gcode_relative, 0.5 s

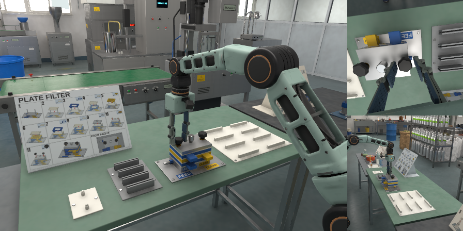R 626 14 130, 0 1 -100, -6 100 1, 47. Base. Camera -54 510 577, 76 -52 -39, -56 -83 2

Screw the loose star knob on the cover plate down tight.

G91 G1 X0.3 Y0.1 Z0.3 A-0.1 B0.0 C1.5 S30.9
